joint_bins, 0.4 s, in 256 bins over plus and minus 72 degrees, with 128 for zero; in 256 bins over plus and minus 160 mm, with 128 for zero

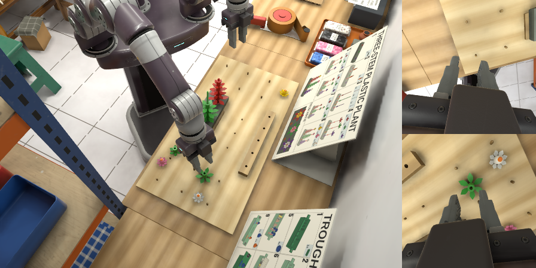R joints -14 46 5 73 0 42 -1, 608 -55 82, 25 7 -97, 24 -97 0, 32. L joints 15 -16 14 143 2 30 -6, 269 242 133, 14 2 -99, 19 -98 0, 32. Torso joints 649. Camera 937 -208 873, -46 21 -87, 43 90 -1

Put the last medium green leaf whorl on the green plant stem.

129 130 128 126 128 128 128 88 128 128 128 128 128 128 128 88 128
